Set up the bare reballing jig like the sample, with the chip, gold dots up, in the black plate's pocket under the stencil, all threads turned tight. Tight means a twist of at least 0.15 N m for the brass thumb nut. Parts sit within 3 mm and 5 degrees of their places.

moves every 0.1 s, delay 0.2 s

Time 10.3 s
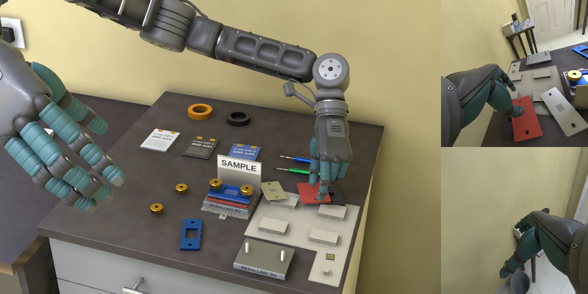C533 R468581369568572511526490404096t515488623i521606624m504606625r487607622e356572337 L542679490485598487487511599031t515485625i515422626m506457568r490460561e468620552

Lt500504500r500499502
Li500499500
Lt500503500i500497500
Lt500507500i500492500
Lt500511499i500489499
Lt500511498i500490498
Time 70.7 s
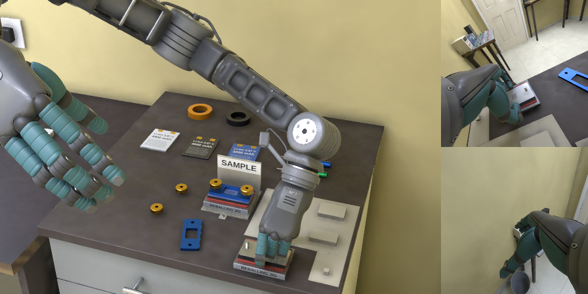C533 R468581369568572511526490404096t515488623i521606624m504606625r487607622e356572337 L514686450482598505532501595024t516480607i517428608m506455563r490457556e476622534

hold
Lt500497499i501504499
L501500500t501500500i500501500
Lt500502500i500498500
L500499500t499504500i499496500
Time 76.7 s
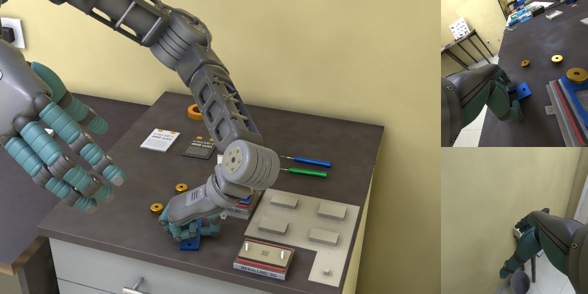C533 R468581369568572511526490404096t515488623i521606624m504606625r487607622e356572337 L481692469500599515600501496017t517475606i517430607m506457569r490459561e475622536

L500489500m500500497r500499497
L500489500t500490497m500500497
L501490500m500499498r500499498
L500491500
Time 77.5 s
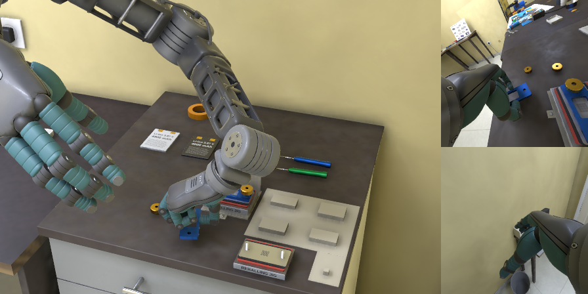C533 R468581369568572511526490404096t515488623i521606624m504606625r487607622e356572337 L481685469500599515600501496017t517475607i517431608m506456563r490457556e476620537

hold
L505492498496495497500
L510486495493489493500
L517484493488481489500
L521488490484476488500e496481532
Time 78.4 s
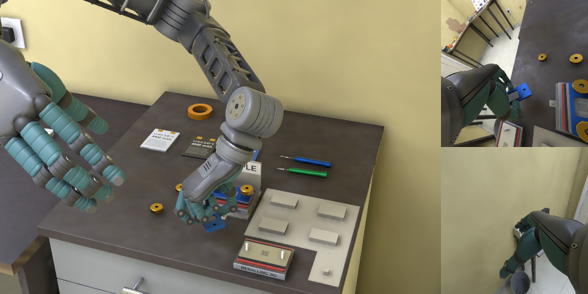C533 R468581369568572511526490404096t515488623i521606624m504606625r487607622e356572337 L490679464514599497594487531017t517475607i517431608m506456563r490457556e475613550

L530500483496467508500e499507494
L529502483501468513500
L528504483506470517500
L526505485509473519500
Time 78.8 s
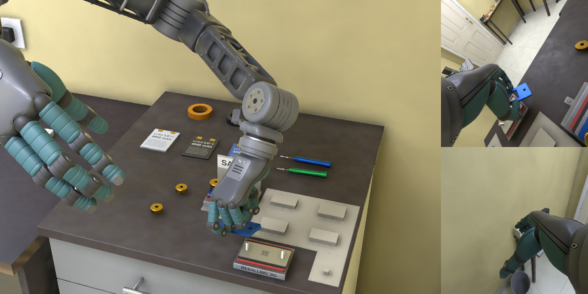C533 R468581369568572511526490404096t515488623i521606624m504606625r487607622e356572337 L504678456512599494566496575017t517475607i517431608m506456563r490457556e474613552

L520507488508480517500
L514508492506486512500
L506506497504493506500
L502503500
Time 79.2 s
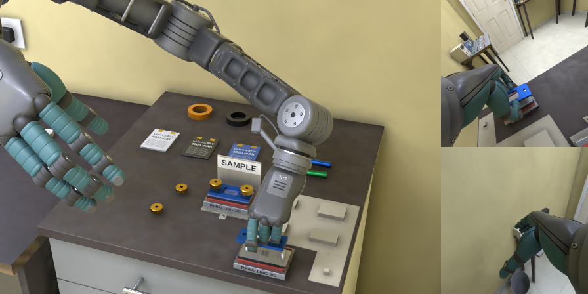C533 R468581369568572511525490404096t515488623i521606624m504606625r487607622e356572337 L512680451489599505539500592017t517475607i517431608m506456563r490457556e476619540

hold
hold
hold
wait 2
L500501500
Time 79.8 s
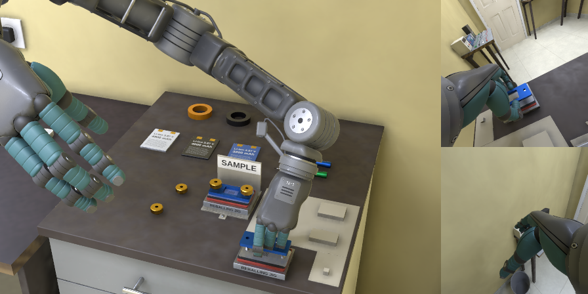C533 R468581369568572511526490404096t515488623i521606624m504606625r487607622e356572337 L513681450484598507533498594017t517475607i517431608m506456563r490457556e477620537

L500502499499500501500
L500503499
L500502500
L500502501
hold
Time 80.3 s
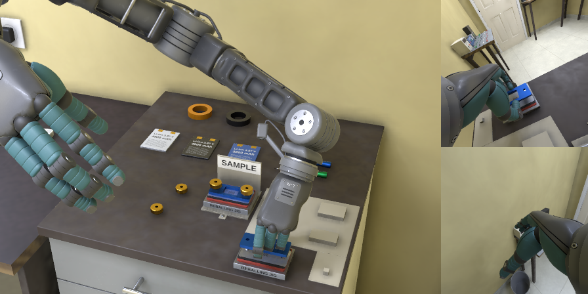C533 R468581369568572511526490404096t515488623i521606624m504606625r487607622e356572337 L513682450483598507533499594017t517475607i517431608m506456563r490457556e477620536

L501501500
L501501499
L500501499
L499500499
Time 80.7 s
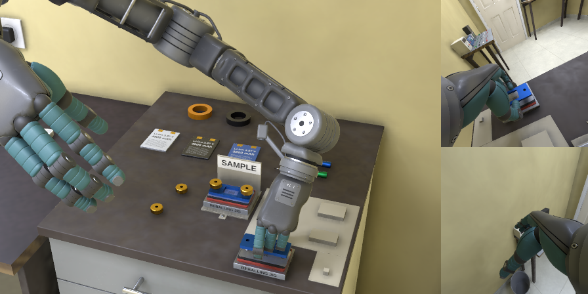C533 R468581369568572511526490404096t515488623i521606624m504606625r487607622e356572337 L513683450483598507533499594017t517475607i517431608m506456563r490457556e477621536

hold
L499501501
L500502501
L501502500t501490495m500499499r500499500
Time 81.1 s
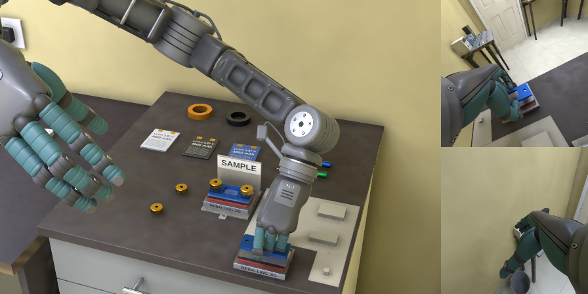C533 R468581369568572511526490404096t515488623i521606624m504606625r487607622e356572337 L513683450483598507533499594017t517475607i517431608m506456563r490457556e477621536

hold
hold
hold
hold
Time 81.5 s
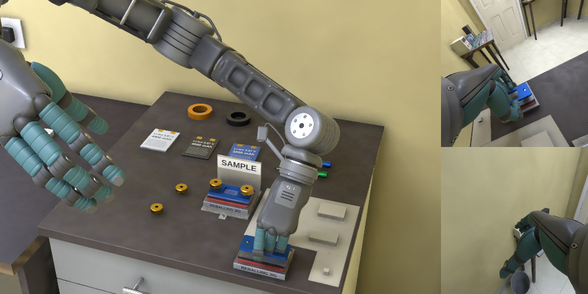C533 R468581369568572511526490404096t515488623i521606624m504606625r487607622e356572337 L513684450483598507533499594017t517475606i517431608m506455562r490457556e477621536

hold
L500502500500501500500
L500504500499501500500
L500505500
L500505500
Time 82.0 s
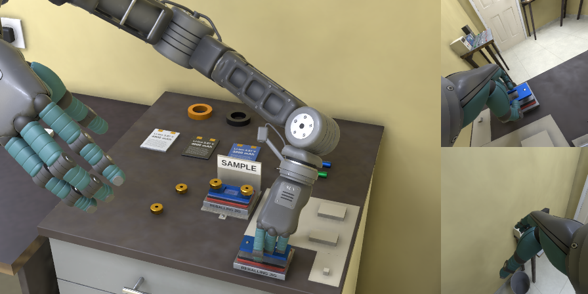C533 R468581369568572511526490404096t515488623i521606624m504606625r487607622e356572337 L513684450483598507534499594018t517475606i517431608m506455562r490456556e477621536

L500505500
L500504500
hold
hold
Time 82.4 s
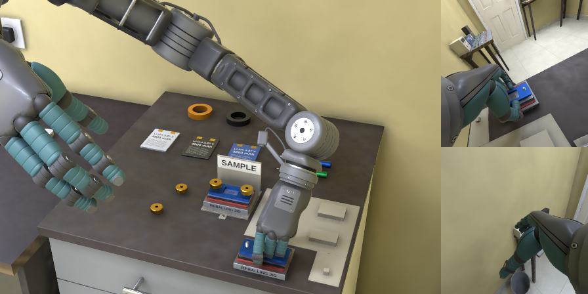C533 R468581369568572511526490404096t515488623i521606624m504606625r487607622e356572337 L513686450483598506534500594018t517475606i517431608m506455562r490456556e476622535

hold
Lt500495499i501505499
Lt500501500i500501500
Lt500502500i500498500
L500499500t500503500i500497500
L500497500
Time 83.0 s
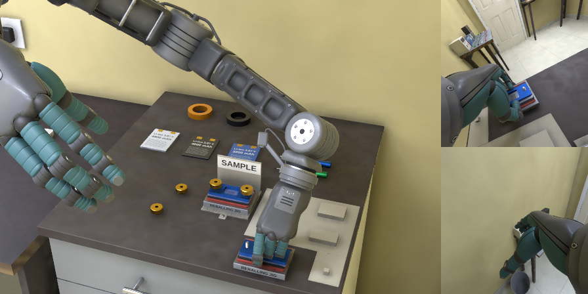C533 R468581369568572511526490404096t515488623i521606624m504606625r487607622e356572337 L513686450483598506534500594018t517476606i517431608m506455562r490456556e476622535

L500495500m500501502r500501502
L501494500m500502507r500502505
L501493500m500502507r500503507
L500491500m500501507r500502507
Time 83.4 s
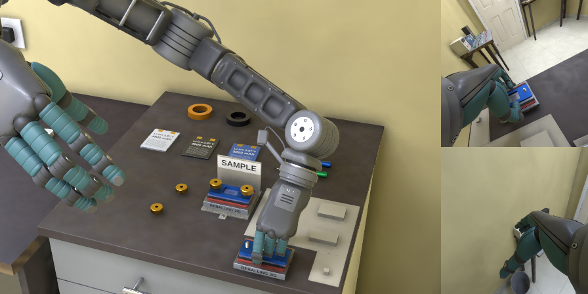C533 R468581369568572511526490404096t515488623i521606624m504606625r487607622e356572337 L513685450483598506534500594022t517478606i517428608m506455563r490457557e476622535

L500490500t499500500m500500505r500501505
L500491500m500500504
L500493500
Lr500500501
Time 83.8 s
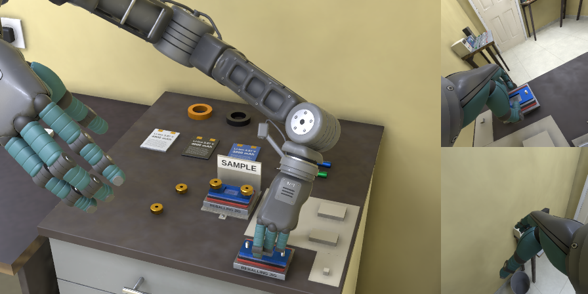C533 R468581369568572511526490404096t515488623i521606624m504606625r487607622e356572337 L513682450483598506534500594021t517478606i517428608m506457572r490460565e477621536

hold
Lm500499501
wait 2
Lt500501501i499499502m500500501
Lt501505508i500492510m499500511
Lt501516516i501480516m498486534
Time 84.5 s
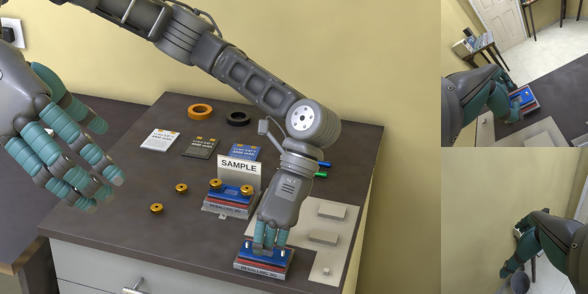C533 R468581369568572511526490404096t515488623i521606624m504606625r487607622e356572337 L513680450483598506534500594021t516478606i517428608m506456574r490460566e477620537

Lt501527516i503472514m499463547
Lt499528508i505478506m501442538
Li506490501m502455518
Lt498509499i505496499m502473502
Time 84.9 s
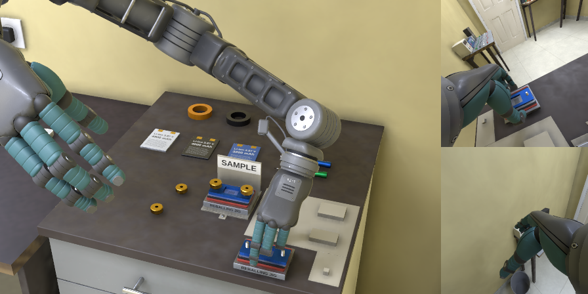C533 R468581369568572511526490404096t515488623i521606624m504606625r487607622e356572337 L513680450483598506534500594065t517499624i518401626m504435616r490460566e477620537

Lm500488500
Lm500493500
hold
L497497502499500498500t500488502i500512501m500511500
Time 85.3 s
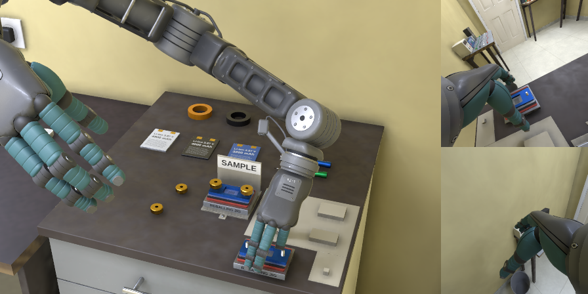C533 R468581369568572511526490404096t515488623i521606624m504606625r487607622e356572337 L513680450483598506534500594096t515513623i524395624m506396625r490460566e477620537

L491493506497501494500
L484490512495501491500t500485501i500513500m500511500
L477490517494502488500t500490500i500510500m500511500
L471491521493502487500t500491500i500512500m500511500
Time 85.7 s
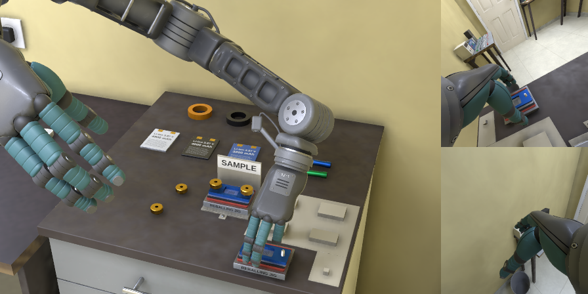C533 R468581369568572511526490404096t515488623i521606624m504606625r487607622e356572337 L511678451488599503535501594082t515502625i524406626m506404626r490460566e476619540

L467493523493503487500t500489500i500512500m500512500e487464548
L464495525495504489500t500489500i500511500m500512500
L462496525497504492500t500491500i500511500m500512500
L461498526499504496500t500491500i500505500m500506500
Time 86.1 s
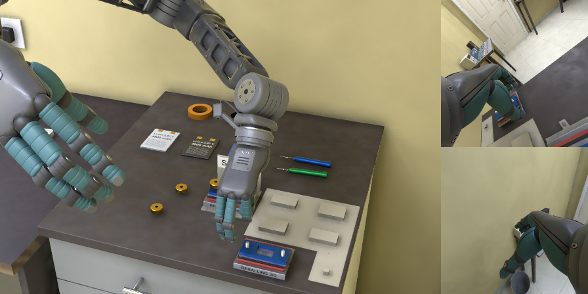C533 R468581369568572511526490404096t515488623i521606624m504606625r487607622e356572337 L500675460506600494538503592056t515490625i524420625m506417626r490460566e471609559

L461499527500505499500t500497500i500504500m500506500
L463500527502505502500t500492498i500506499m500506498r500500499
L465502526503504504500t500497500i500502500m500503500r500501500
L467504523504503506500t500489498i499506499m500505499r500500499
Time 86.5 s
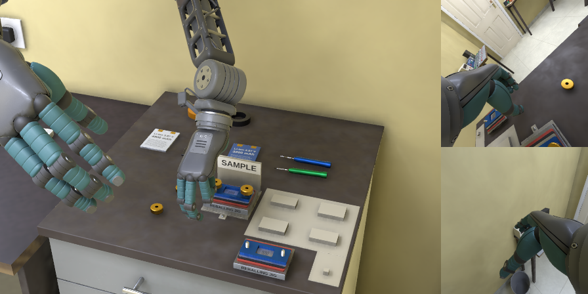C533 R468581369568572511526490404096t515488623i521606624m504606625r487607622e356572337 L484674471512599492544502590039t515481625i524427626m506427626r490460566e470588570

L470505521504503507500t500501500i500498500m500498500r500500501
L476507517504503507500m500498500
L482508513503503506500
L489506508502502504500t500502501
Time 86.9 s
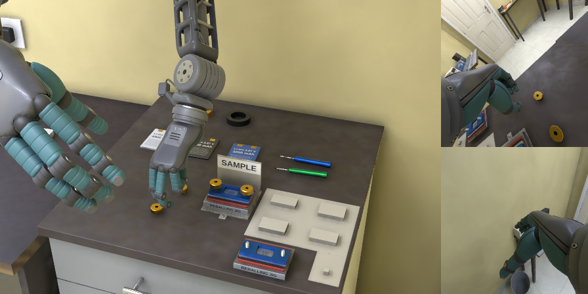C533 R468581369568572511526490404096t515488623i521606624m504606625r487607622e356572337 L472675480505600497548500588027t515473624i523432625m506431625r490460565e472572570

L495503504
hold
hold
L500500500
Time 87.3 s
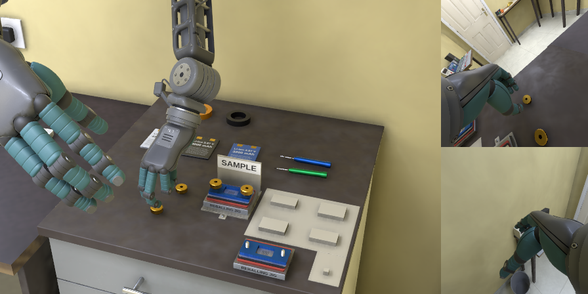C533 R468581369568572511526490404096t515488623i521606624m504606625r487607622e356572337 L467678484499600500550500587034t515478625i524429625m506428625r490460566e472571570

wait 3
L497505501
L494511503
L492517504
L492519505
L495517503
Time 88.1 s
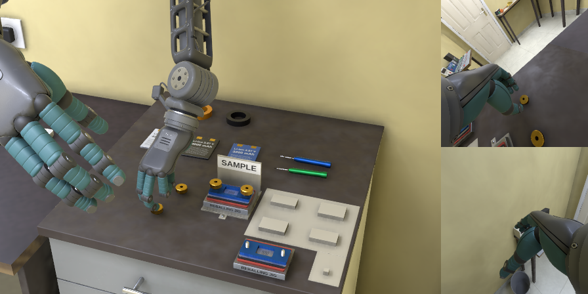C533 R468581369568572511526490404096t515488623i521606624m504606625r487607622e356572337 L465681484499600500550500587034t515478625i524429625m506428625r490460566e472573570

L498513501
L500507500
hold
hold
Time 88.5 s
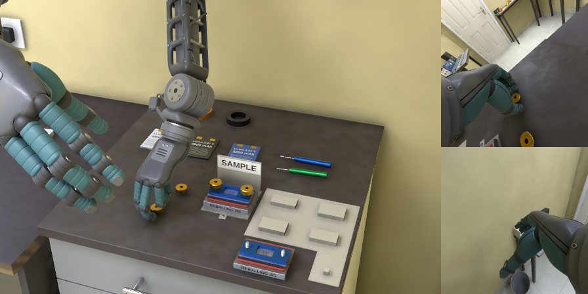C533 R468581369568572511526490404096t515488623i521606624m504606625r487607622e356572337 L463687485499600500550501587035t515478625i524429625m506428625r490460566e470580571

hold
Lt500494499i500504500m500505500
hold
Lt500494500i500504500
Lt500496500i500504500m500505500
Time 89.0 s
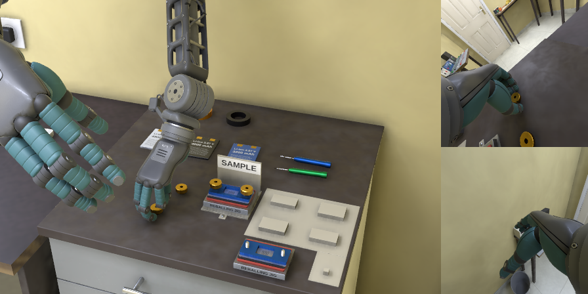C533 R468581369568572511526490404096t515488623i521606624m504606625r487607622e356572337 L464687485499600500550500587033t515477625i524429625m506429625r490460566e470580571

Li500504500
Lt500496500i500504500m500505500
Lt500496500i500504500m500505500
Lt500498500i500504500m501500500
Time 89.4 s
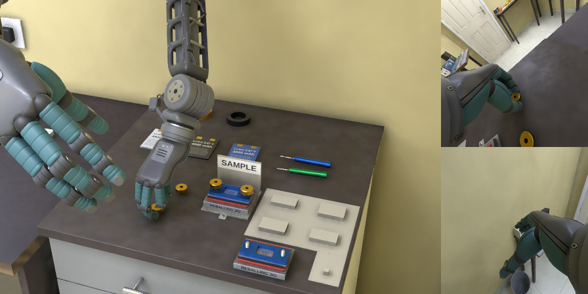C533 R468581369568572511526490404096t515488623i521606624m504606625r487607622e356572337 L464687485499600500550500587021t515472624i524436625m506436625r490460566e470580571

Lt499500500i500504500m500499500
Lt500495499i500501500m500502499
Lt500489497i499503499m499506498r500500498
Lt501484495i499505498m500508497r500500497
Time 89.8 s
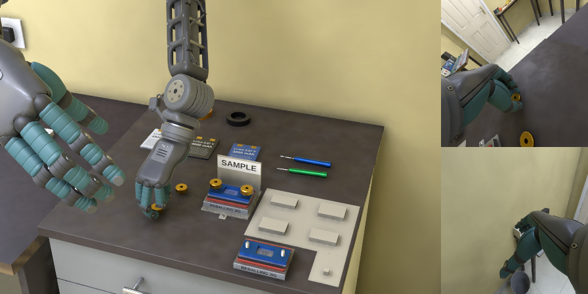C533 R468581369568572511526490404096t515488623i521606624m504606625r487607622e356572337 L463687485499600500550500587020t515472625i524438626m507437626r490460566e470580571

L500500500t501484495
L500498500i499506498m500508497r500500497
L500495500t501486496r500500497
L500492500
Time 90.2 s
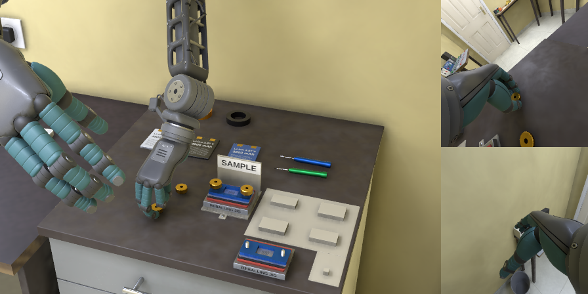C533 R468581369568572511526490404096t515488623i521606624m504606625r487607622e356572337 L464687485499600500550500587017t515469624i524438625m507438625r490460564e470580571

L500490499r500500497
L500489500
L500489500r500499497
L500490500
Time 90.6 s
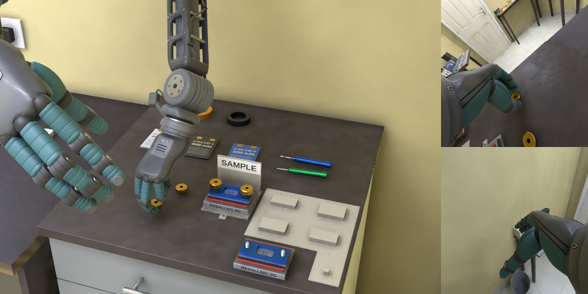C533 R468581369568572511526490404096t515488623i521606624m504606625r487607622e356572337 L463684485499600500550500587017t515469624i524438625m506438625r490460560e471577571

L500493500
Lt502486496r500499498
L500499500
hold
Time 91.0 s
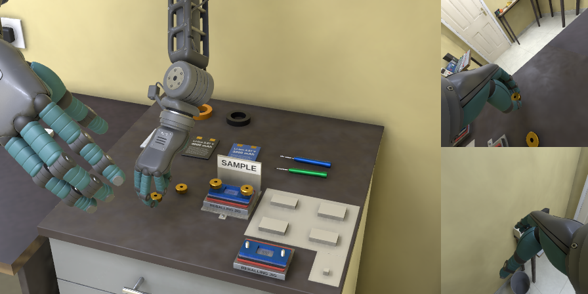C533 R468581369568572511526490404096t515488623i521606624m504606625r487607622e356572337 L463680486499600500550500587017t515469624i524438625m506438625r490459558e472571570

Lr500499499
hold
hold
L504494496500492500500
L509488493500484500500
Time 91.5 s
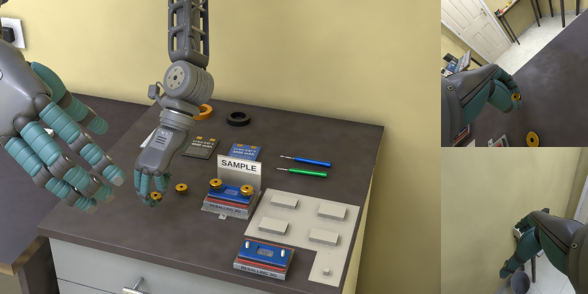C533 R468581369568572511526490404096t515488623i521606624m504606625r487607622e356572337 L464680485499600500550500587017t516470624i524438625m506438625r490457556e472571570

L510489493500482500500
L509494495500485500500e506484491
L507497495500486500500e508485489
L507498495500486499500e508487488
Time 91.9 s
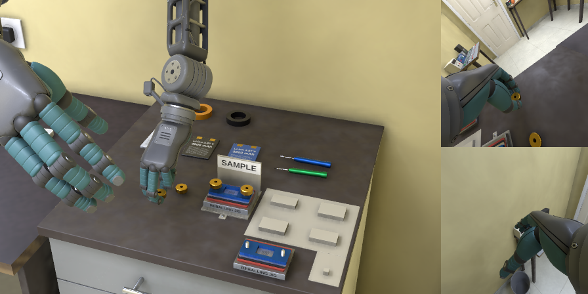C533 R468581369568572511526490404096t515488623i521606624m504606625r487607622e356572337 L466677483499600500535500594017t516470624i524438625m506438625r490457556e473566568

L506497494500487500500e503495495
L506496494500487501500e494506508
L507497494500486500500e487516517
L508498494500486499500e487517517
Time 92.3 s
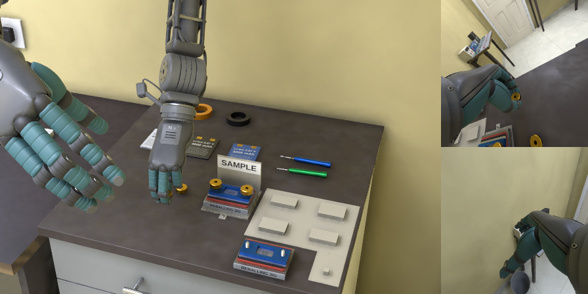C533 R468581369568572511526490404096t515488623i521606624m504606625r487607622e356572337 L469676481500600500516500599017t516470624i524438625m506438625r490457556e476561565

L508499494500486500500
L508498494500486500500
L507499494500486500500
L509498493500482500500
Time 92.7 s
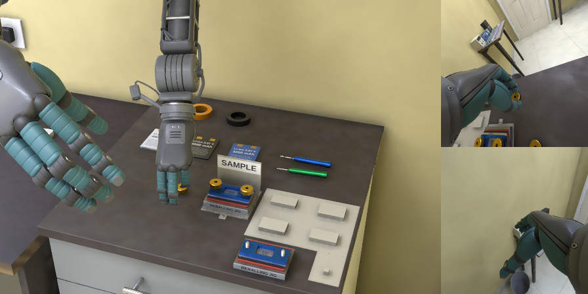C533 R468581369568572511526490404096t515488623i521606624m504606625r487607622e356572337 L472675479500600500499500600017t516470624i524438625m506438625r490457556e471567570

L513498490500474500500
L517497487500468500500
L519497484499464500500
L521498484500461499500
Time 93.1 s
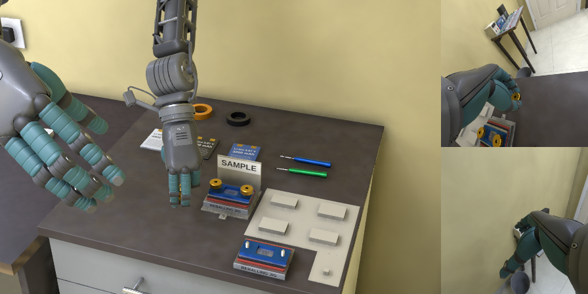C533 R468581369568572511526490404096t515488623i521606624m504606625r487607622e356572337 L476674476499600500471499596017t516470624i524438625m506438625r490457556e470572572

L522498483500460499500
L521499483500460500500t500487497i498507498
L521500484500460500500
L521500484500460500500
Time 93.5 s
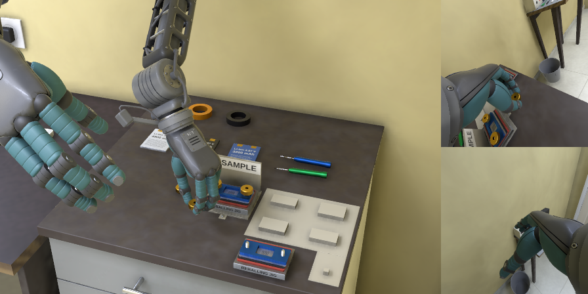C533 R468581369568572511526490404096t515488623i521606624m504606625r487607622e356572337 L484673469500600500426500568017t516470624i524438625m506438625r490457556e471586569

L521501484500460500500
L521502484500460500500t502485496e501552457
L521503484501460500500e500547452
L521503484501460500500e499542448
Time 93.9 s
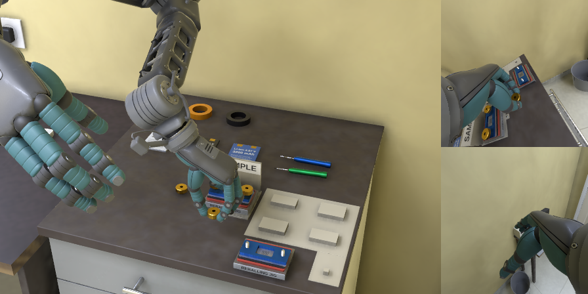C533 R468581369568572511526490404096t515488623i521606624m504606625r487607622e356572337 L493673463500600499402500518017t515470625i523439625m506438625r490457556e472608558

L520504484501461500500e497536447
L518506485500463500500e496529450
L515507488500471500500
L510508492500480500500
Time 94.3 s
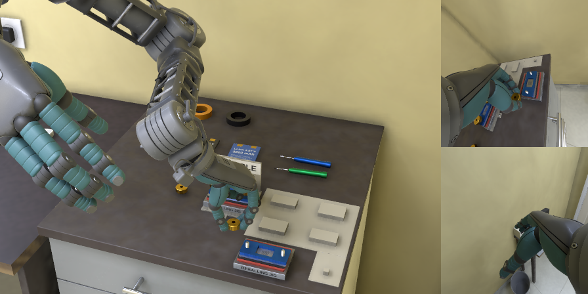C533 R468581369568572511525490404096t515488623i521606624m504606625r487607622e356572337 L501674456500600500407500463017t515470625i523439625m506438625r490457556e472626538

L505505497501490500500
hold
L501501501
hold
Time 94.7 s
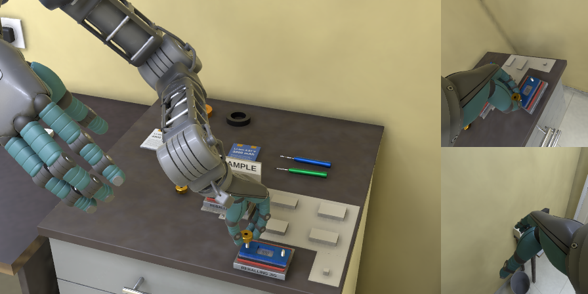C533 R468581369568572511526490404096t515488623i521606624m504606625r487607622e356572337 L506677452500600500423500436017t515470625i523439625m506438625r490457556e470632526

hold
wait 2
L500501499
L500502499
L500503499499498500500
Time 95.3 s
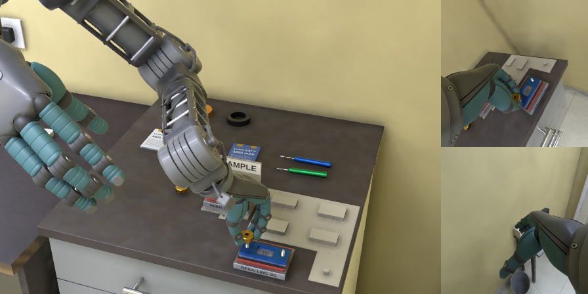C533 R468581369568572511526490404096t515488623i521606624m504606625r487607622e356572337 L506677452500600500423500436017t515470625i523439625m506438625r490457556e470632526

L500503500499496500500e501499498
L500503500500493500500e513488496
L500504500500490500500e522479494
L500505500500488500500e523477492
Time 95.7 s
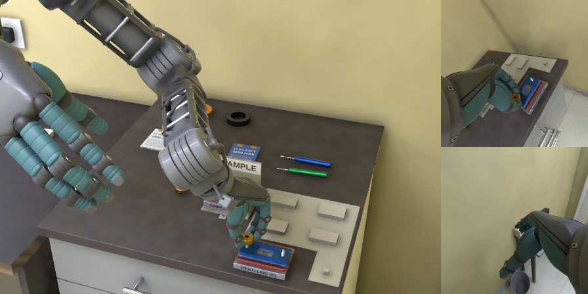C533 R468581369568572511526490404096t515488623i521606624m504606625r487607622e356572337 L506678452500600499425500434017t515470625i523439625m506438625r490457556e470632525

L499506501500488501500e517481492
L499505500500492501500e510489494
hold
hold
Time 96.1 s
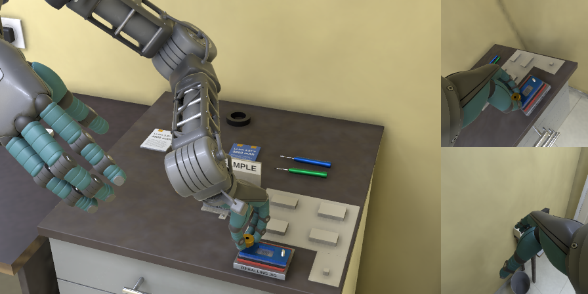C533 R468581369568572511526490404096t515488623i521606624m504606625r487607622e356572337 L506680453501600500436500423016t515470625i523438625m506438625r490457556e478624522

hold
hold
L499500500500511500500
L499499499500524500500
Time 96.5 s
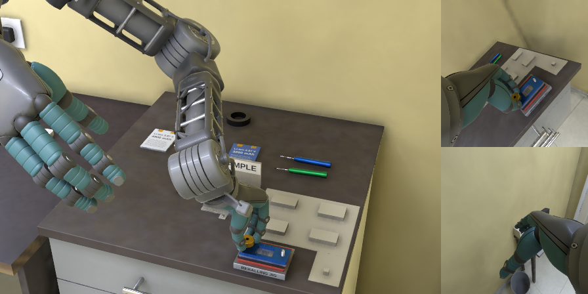C533 R468581369568572511526490404096t515488623i521606624m504606625r487607622e356572337 L506680453500600500438500421016t515470625i523439625m506438625r490457556e479623522

L500499500500540500500
L500499499500550500500t500487496
L500499500500556500500e505468544
L500499500500557500500
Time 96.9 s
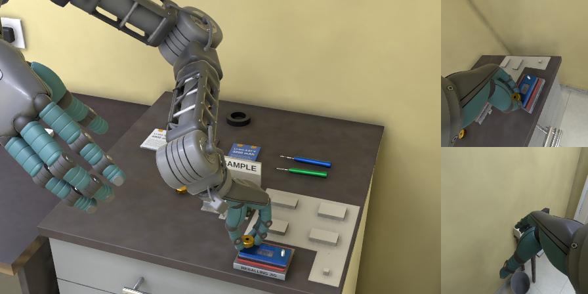C533 R468581369568572511526490404096t515488623i521606624m504606625r487607622e356572337 L506680452500600500417500444017t516469625i523438625m506438625r490457556e480619528

L500499500499557500500
L499500500499557501500
L499500500500556501500
L499500500500554501500e500469520
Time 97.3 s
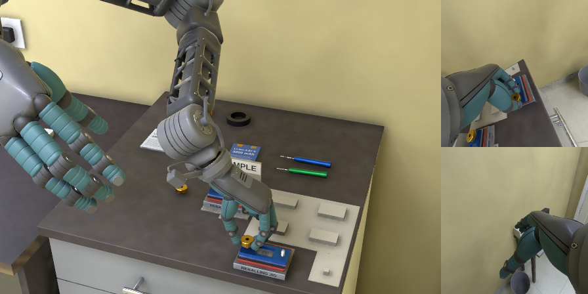C533 R468581369568572511526490404096t515488623i521606624m504606625r487607622e356572337 L506680453500600500404500529017t516470625i523438625m506438625r490457556e481606546

L499500500499546501500
L500499500499537501500
L500500500499531500500
L500500500500529500500e507486495
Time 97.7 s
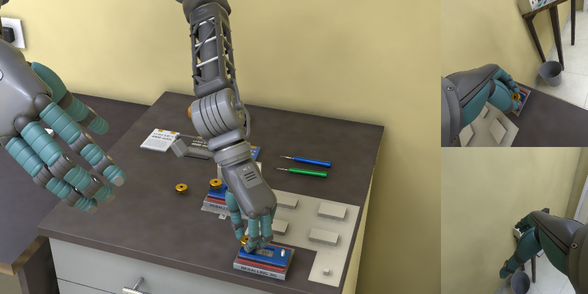C533 R468581369568572511526490404096t515488623i521606624m504606625r487607622e356573337 L506680453499600501446499584017t516469624i523438625m506438626r490457556e481594555

L500500500500528500500
L501499500500527500500
L500500500500527500500
L500500500500528500500
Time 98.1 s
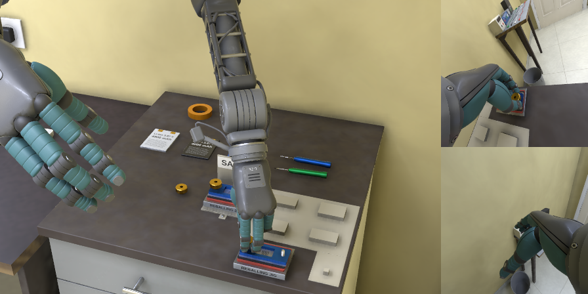C533 R468581369568572511526490404096t515488623i521606624m504606625r487607622e356573337 L506680453500600500484500599017t516470625i523438625m506438625r490457556e483590553

L500500500500532500500
L500499500500537500500e508507481
L500499500500541500500
L500500499500547500500
